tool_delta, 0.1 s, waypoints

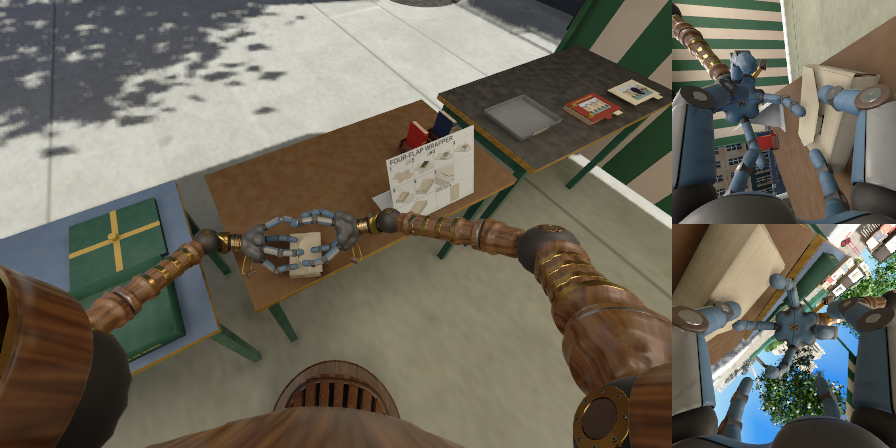R -99 811 476, -96 26 -7, -26 -97 -2, 159, tips 0 -89 179, 90 0 179, 0 90 179, -90 0 179. L -139 849 468, 96 27 10, -12 69 -72, 131, tips 0 75 179, 76 0 179, 0 -75 179, -75 0 179. Base. Camera 948, 0 84 55, 100 0 0

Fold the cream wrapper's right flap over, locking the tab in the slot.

R500500501500500500508t500492498i500500500m500500500r500499500 L497504503501501499508t500508500i500500500m500500500r491505499 B500500500
